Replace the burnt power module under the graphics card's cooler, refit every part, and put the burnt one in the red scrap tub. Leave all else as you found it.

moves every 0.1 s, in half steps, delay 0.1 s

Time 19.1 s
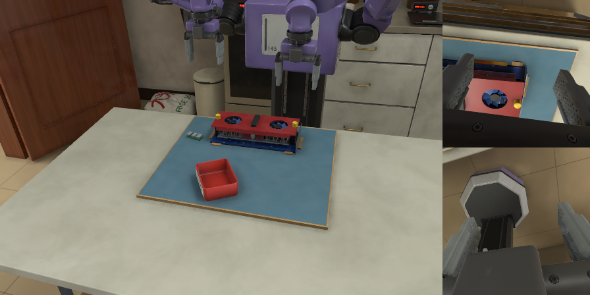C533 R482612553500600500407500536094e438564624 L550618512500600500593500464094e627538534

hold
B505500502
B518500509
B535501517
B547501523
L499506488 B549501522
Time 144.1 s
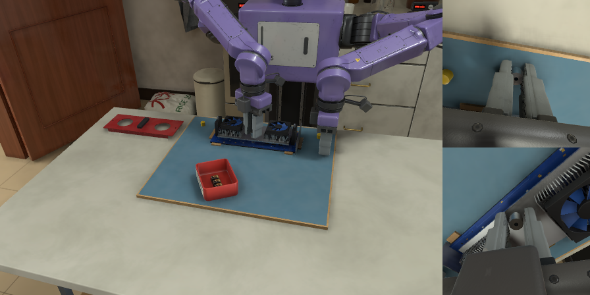C533 R517643486500600500427500568021e473549546 L564649470500600500471500404014e641572497

R500500500500336500500e440562484
R500500500500334500500
R500500500500334500500e451564486
R500500500500334500500
R500500500500334500500e461562489
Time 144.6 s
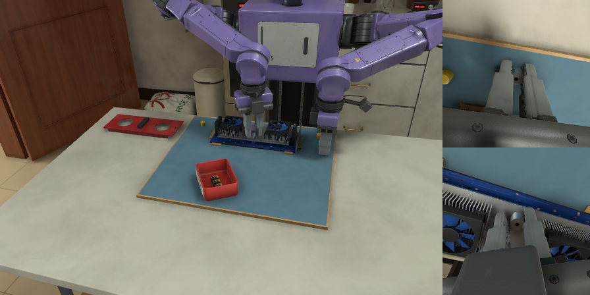C533 R517643486500600500405500469021e462559543 L564649470500600500471500404014e641572497

R498500500500334500500
R500500500500334500500e470562489
R500500500500334500500
R500500500500334500500e476564490
R500500500500334500500
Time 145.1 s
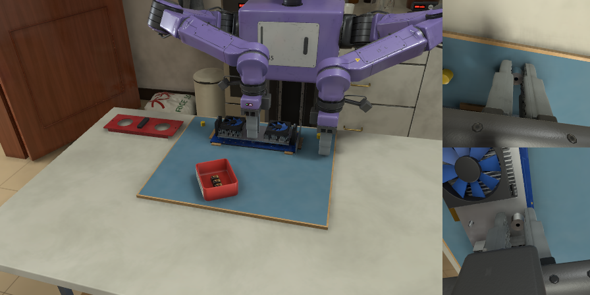C533 R517642486500600500483500402021e456571541 L564649470500600500471500404014e641572497

R500500500500336500500e484562491
R498500500500336500500
R500500500500334500500e487562494
R500500500500334500500
R500500500500334500500
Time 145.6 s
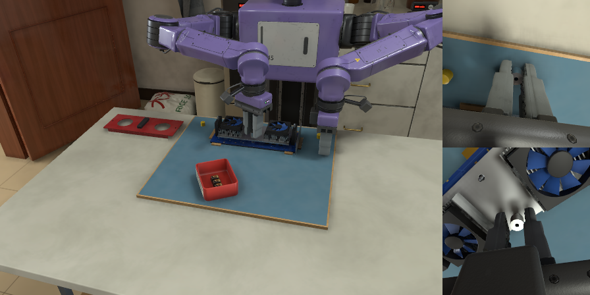C533 R517642486500600500578500438021e452582540 L564649470500600500471500404014e641572497

R500500498500334500500e497554494
R500500500500342500500
R500500500500382500500
R500500500500428500479
hold
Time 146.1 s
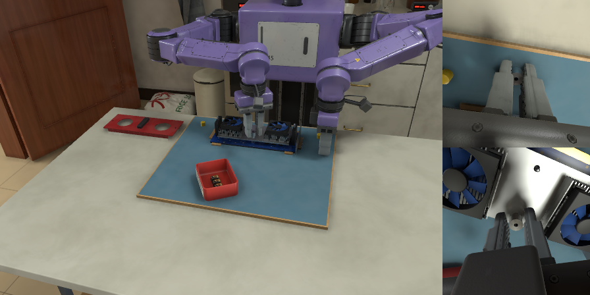C533 R517642486500600500595500530021e452591539 L564649470500600500471500404014e641572497

R500500500
hold
R500500500500508500500e500504500
R500500500500550500500e498490502
R500500500500598500500
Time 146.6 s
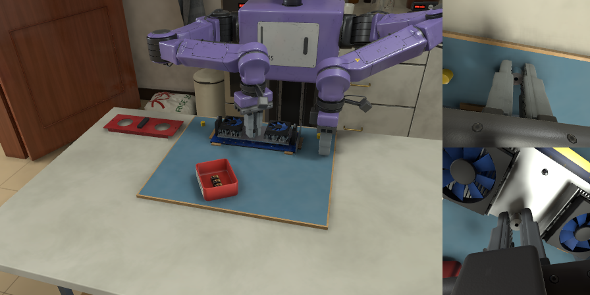C533 R516642486500600500593500537014e452592538 L564649470500600500471500404014e641572497

R500500500500638500500e501456504
R500500500500658500500
R500500500500666500500e503450506
R500500500500668500500
R500500500500670500500
